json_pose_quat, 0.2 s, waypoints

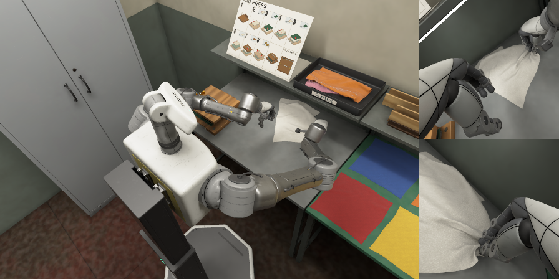R 827 -102 807, 21 5 -98, 94 26 21, 0, tips 17 40 135, 26 53 135, 6 52 136, -11 47 60. L 620 77 955, -1 0 -100, -100 -4 1, 49, tips 13 -18 134, 26 -83 136, 7 -84 135, -11 -43 71. Base. Camera -180 -552 2050, 37 53 -76, 71 -69 -14
{"right": {"position": [0.827, -0.102, 0.807], "rotation": [0.068, 0.601, 0.792, 0.082], "gripper": 0.000, "thumb": [0.017, 0.040, 0.135], "index": [0.026, 0.053, 0.135], "middle": [0.006, 0.052, 0.136], "ring": [-0.011, 0.047, 0.060]}, "left": {"position": [0.620, 0.077, 0.955], "rotation": [0.005, 0.721, -0.693, -0.003], "gripper": 0.049, "thumb": [0.013, -0.018, 0.134], "index": [0.026, -0.083, 0.136], "middle": [0.007, -0.084, 0.135], "ring": [-0.011, -0.043, 0.071]}, "base": [0.000, 0.000, 0.000]}

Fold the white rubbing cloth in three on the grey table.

{"right": {"rotation": [0.068, 0.602, 0.792, 0.081], "thumb": [0.020, 0.064, 0.126], "index": [0.023, 0.043, 0.131], "middle": [0.005, 0.042, 0.130], "ring": [-0.011, 0.046, 0.061]}, "left": {"position": [0.636, 0.068, 0.911], "rotation": [0.001, 0.749, -0.662, 0.001], "thumb": [0.014, -0.018, 0.134]}}
